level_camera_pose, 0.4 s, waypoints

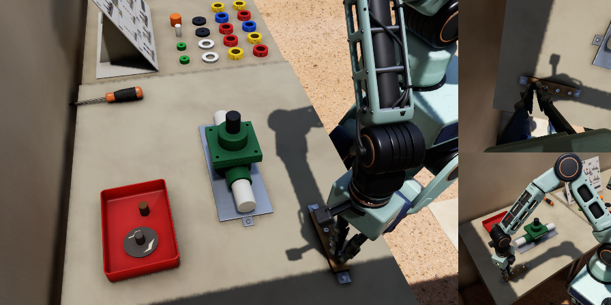R 216 659 356, 0 100 0, -66 0 75, 10. Base. Camera 717, 0 74 67, 100 -1 0
R554665339500600500434500575010 B500500500

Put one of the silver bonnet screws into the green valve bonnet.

R536652370500600500434500575000
